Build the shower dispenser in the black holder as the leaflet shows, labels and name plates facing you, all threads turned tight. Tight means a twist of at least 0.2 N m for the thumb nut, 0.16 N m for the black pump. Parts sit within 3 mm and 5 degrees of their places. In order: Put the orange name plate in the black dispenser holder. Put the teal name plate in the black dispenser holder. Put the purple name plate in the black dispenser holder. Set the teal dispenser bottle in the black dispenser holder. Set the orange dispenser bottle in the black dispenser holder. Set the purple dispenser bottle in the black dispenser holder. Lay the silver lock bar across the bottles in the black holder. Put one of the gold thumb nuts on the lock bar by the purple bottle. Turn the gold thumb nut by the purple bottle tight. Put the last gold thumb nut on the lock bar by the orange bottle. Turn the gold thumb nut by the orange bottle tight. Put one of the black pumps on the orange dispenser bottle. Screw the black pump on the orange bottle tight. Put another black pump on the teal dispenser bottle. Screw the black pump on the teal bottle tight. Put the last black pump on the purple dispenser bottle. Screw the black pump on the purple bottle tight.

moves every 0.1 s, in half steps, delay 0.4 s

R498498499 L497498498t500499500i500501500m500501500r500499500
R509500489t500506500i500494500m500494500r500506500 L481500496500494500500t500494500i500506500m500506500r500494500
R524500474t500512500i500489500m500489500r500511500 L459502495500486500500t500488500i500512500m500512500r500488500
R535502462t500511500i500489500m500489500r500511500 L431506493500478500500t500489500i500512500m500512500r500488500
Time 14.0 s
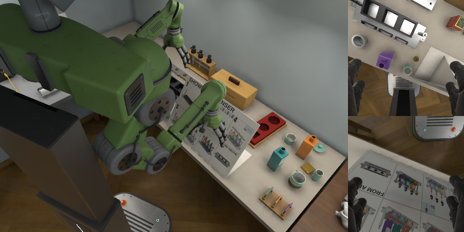C548 R533709408500600500410500543126t518426647i518574647m482574647r482426647e478672360 L497683507500600500590500457126t518574647i518426647m482426647r482574647e443636454

R542502455t500509499i500489499m500489499r500510499 L405508489500470500500t500491500i500511500m500511500r500489500
R544502451t500506500i500489500m500489500r500511500 L391510486500464500500t500494500i500511500m500511500r500489500
R543500453t500505500i500489500m500489500r500511500 L386510486499462502500t500495500i500511500m500511500r500489500
R545502454t500505500i500488500m500488500r500512500 L386510486499462502500t500495500i500511500m500511500r500489500
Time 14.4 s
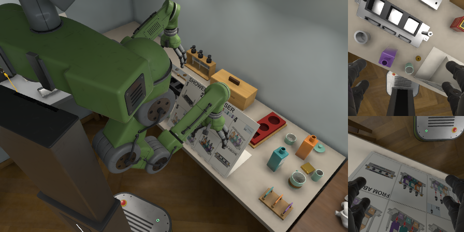C548 R536710405500600500410500543114t518435647i518565647m482565647r482435647e479672360 L492684506500600500593500463114t518565647i518435647m482435647r482565647e440638453

R549502454t500507500i500489500m500489500r500511500 L387510484497462501500t500493500i500511500m500511500r500489500
R550502453t500508500i500489500m500489500r500511500 L387508484496460502500t500492500i500511500m500511500r500489500
R548502452t500508500i500488500m500488500r500512500 L387508484498460503500t500491500i500512500m500512500r500488500
R546502452t500509500i500488500m500488500r500512500 L387508484498462503500t500491500i500512500m500512500r500488500
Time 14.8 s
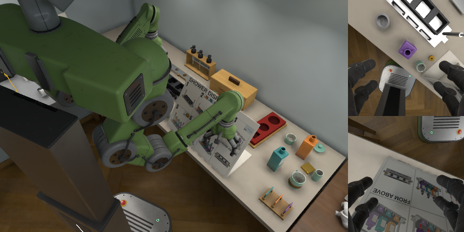C548 R546710395499600500410499543093t518443647i518552647m482552647r482447647e481672362 L469686504501600501599499488093t518557647i518448647m482448647r482552647e425647446

R545502454t500509500i500488500m500488500r500512500 L387506484498462503500t500491500i500512500m500512500r500488500
R547502453t500509500i500488500m500488500r500512500e530488501 L386506486499462502500t500492500i500505500m500505500r500495500
R547502453t500510500i500488500m500488500r500512500 L387508489499462502500t500490500i500506500m500506500r500495500
R546502452t500512500i500488500m500488500r500513500 L388510491497462501500t500488500r500497500
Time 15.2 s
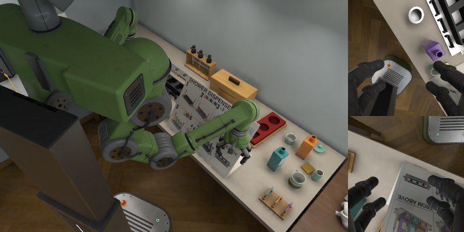C548 R557711385499600500410499543070t518452647i518539647m482539647r482461647e486671363 L446687500501600501599499517070t518547647i518461647m482461647r482539647e411652438

R546502452t500512500i500494500m500494500r500506500 L387510496497460501500t500496499i500509498m500509498r500491498
R546502455t500512500i500495500m500495500r500505500 L386510497498460503500t500486496i500523493m500523493r500476493
R547502453t500509500i500499500m500499500 L385510499498462503500t500498500i500501500m500501500r500499500
R547502453t500508497i500485495m500485495r500515495 L386510497499462502500t500498501i500493502m500493502r500506502e473502491
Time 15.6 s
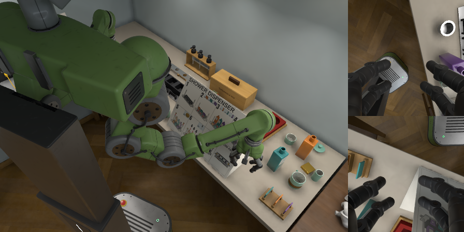C548 R567712375499600500410499543045t518464647i518525647m482525647r482475647e493669363 L422689498501600501590499544050t518536647i518470647m482470647r482531647e400654430

R546502452t500502500i500499500m500499500r500501500 L387510496499462502500e474504492
R540502458t500504499i500495498m500495498r500505498 L386510490499462502500e475504491
R532500468t500512497i500488495m500488495r500512495 L386510486501460503500i500498500m500498500
R518498480t500501501i500504501m500504501r500496501 L387510480501460503500
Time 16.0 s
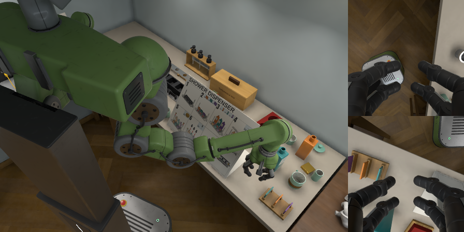C548 R578713365499600500410499543025t518478647i518519647m482519647r482481647e502668362 L398691498501600500574499567028t518526646i518482645m482482645r482518645e393656426

R506498490 L389512473499462502500
L390510467499462502500
L391510461499462502500
L396510452500460500500
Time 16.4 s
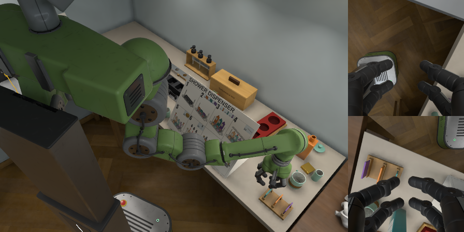C548 R586714358499600500410499543005t518487644i518508643m482508643r482492643e511667360 L374693495501600500551499586040t518528647i518472647m482472647r482527647e387657424

L404510443499460502500
L420512427499458502500
L440514411501456503500
L464514401499456502500
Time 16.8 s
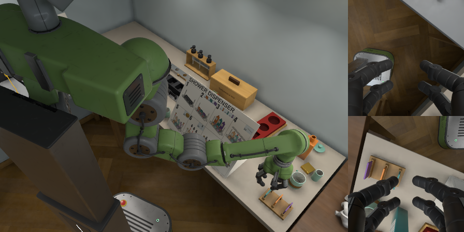C548 R587714357500600500410500543020t518482647i518518646m482518646r482483646e512667360 L352695488501600500525500597040t518528647i518472647m482472647r482527647e382658423

L487514401497460501500
L501512418497468501500
L506508441497478501500
L505506466497488501500
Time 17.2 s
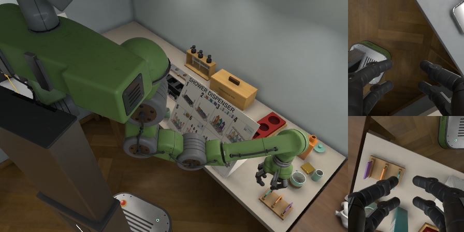C548 R586713357500600500410500543020t518482647i518518646m482518646r482482646e512667360 L336698472500600501494499600040t518528647i518472647m482472647r482527647e381661416

hold
hold
hold
hold
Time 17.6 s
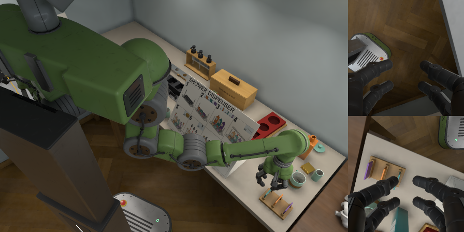C548 R587714357500600500410500543020t518482647i518518646m482518646r482482646e512667360 L337700456500600501473499596040t518528647i518472647m482472647r482527647e388664407

hold
hold
R498498499
L497500498
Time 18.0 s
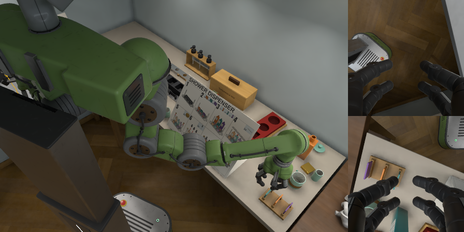C548 R586714357500600500410500543020t518482647i518518646m482518646r482482646e512667360 L337700456500600500472500596040t518528647i518472647m482472647r482527647e389664406

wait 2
R501500498500502500500
R515512495500510500500
R531526490501522498500
R549540487501534498500
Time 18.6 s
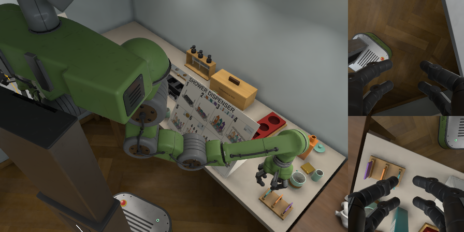C548 R586713357500600500410500543020t518482647i518518646m482518646r482482646e512667360 L337700456500600500472500596040t518528647i518472647m482472647r482527647e388664406

R561550482500542500500
R561554482501542498500
R552554486499536497500
R530544492499522497500
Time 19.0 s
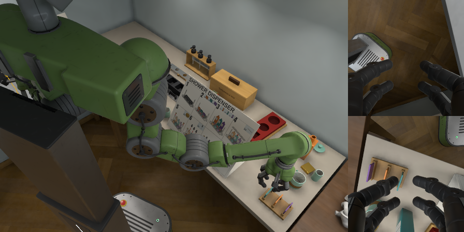C548 R590716356500600500413500550020t518482647i518518646m482518646r482482646e515668359 L336700456500600500472500596040t518528647i518472647m482472647r482527647e388664406

R509530496
R498516499
hold
hold
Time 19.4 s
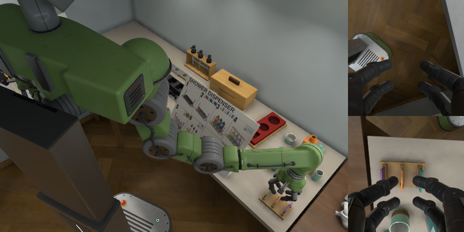C548 R602728353499600500431499572020t518482647i518518646m482518646r482482646e526669358 L337700456500600500472500596040t518528647i518472647m482472647r482527647e388664406

hold
R498520499
R498538499
R497544501
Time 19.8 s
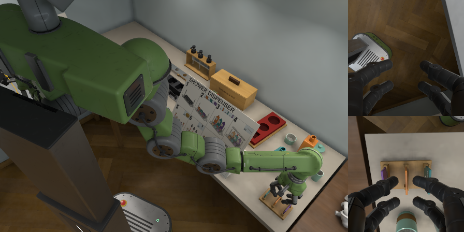C548 R604732353500600500434500575020t518482647i518518646m482518646r482482646e527670358 L337700456500600500472500596040t518528647i518472647m482472647r482527647e388664406

R500534500501500498500
R497520501
hold
hold
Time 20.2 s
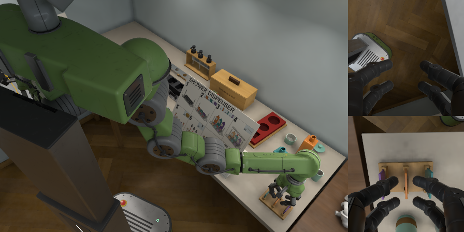C548 R604737352500600500434500575020t518482647i518518646m482518646r482482646e527671358 L337700456500600500472500596040t518528647i518472647m482472647r482527647e388664406

R498498499
Rt500504500i500498500m500498500r500502500
Rt500506500i500496500m500496500r500505500
Ri500495500m500495500
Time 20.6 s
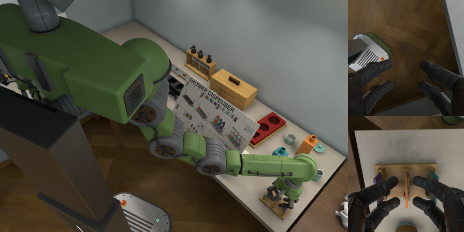C548 R604742353500600500434500575020t518482647i518518646m482518646r482482646e527672358 L337700456500600500472500596040t518528647i518472647m482472647r482527647e388664406

Rt500506500i500495500m500495500r500505500
Rt500506500i500495500m500495500r500505500
Rt500506500i500495500m500495500r500505500
Rt500506500i500495500m500495500r500505500
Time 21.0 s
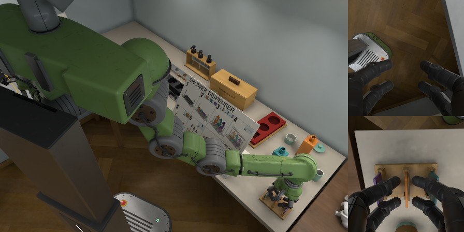C548 R604742353500600500434500575014t518486647i518516646m482516646r482485646e527672358 L337700456500600500472500596040t518528647i518472647m482472647r482527647e388664406

Ri500495500m500495500r500505500
Rt500500499i500500499m500499500r500505500
Rt500513493i500483492m500484492r500516492
Rt500524486i500468480m500468480r500530480
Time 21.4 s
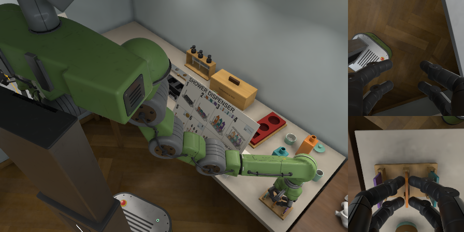C548 R604742353500600500434500575002t518492647i518511647m482510647r482490647e527672358 L337700456500600500472500596040t518528647i518472647m482472647r482527647e388664406

Rt500532479i500458469m500458468r500540468
Rr500538470
Rt500529480
hold
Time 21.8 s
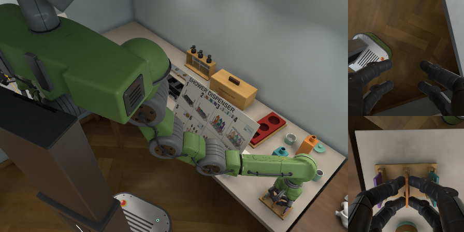C548 R604742353500600500434500575000t518494646i518509646m482509647r482494646e527672358 L337700456500600500472500596040t518528647i518472647m482472647r482527647e388664406

hold
hold
hold
R497498501
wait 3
R496474500
R496448500500498500500
R498428499500486500500
R498414499500474500500
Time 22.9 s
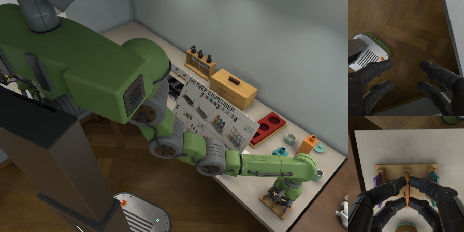C548 R604742353500600500434500575000t518496646i518509646m482508646r482495645e527672358 L337700456500600500472500596040t518528647i518472647m482472647r482527647e388664406

R498400499500462500500
R497392501499456502500
R494388506499450502500
R489388512499446502500
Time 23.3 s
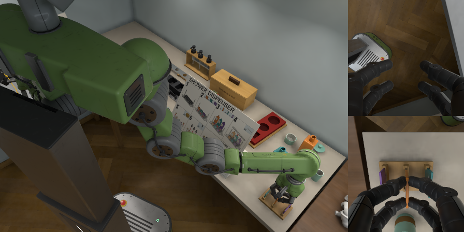C548 R604733353501600500431500572000t518496646i518509646m482508646r482495645e526670358 L337700456500600500472500596040t518528647i518472647m482472647r482527647e388664406

R474396525499442502500
R462408538499440502500
R447432557501440503500
R433458573501442503500
